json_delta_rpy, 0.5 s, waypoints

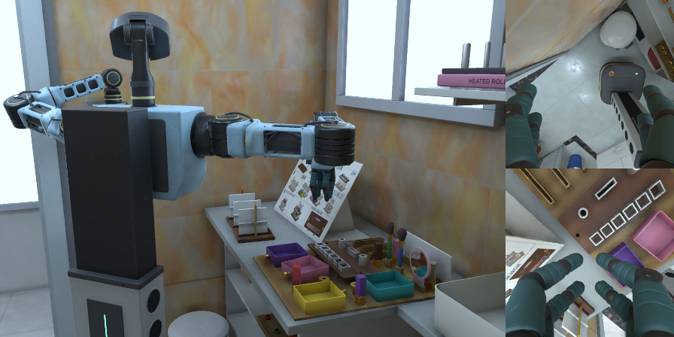R 343 -424 198, 0 1 -100, -100 6 0, 13, tips 19 -15 131, 19 15 132, -19 14 131, -19 -14 131. L 353 335 329, 0 0 -100, 0 -100 0, 112, tips 19 66 131, 19 -66 131, -19 -66 131, -19 66 131. Base. Camera -952 -696 568, 91 35 -21, 36 -93 -1

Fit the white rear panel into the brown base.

{"right": {"position": {"x": -59.1, "y": -207.5, "z": -6.4}, "rotation": {"roll": -0.5, "pitch": 0.1, "yaw": -30.0}, "thumb": {"thumb_x": 0.0, "thumb_y": 0.1, "thumb_z": 0.1}, "index": {"index_x": 0.0, "index_y": 0.1, "index_z": 0.0}, "middle": {"middle_x": 0.0, "middle_y": -0.6, "middle_z": -0.1}, "ring": {"ring_x": 0.0, "ring_y": -0.6, "ring_z": 0.8}}, "left": {"position": {"x": 0.2, "y": -0.2, "z": 0.3}, "rotation": {"roll": 0.1, "pitch": -0.1, "yaw": 0.0}}}
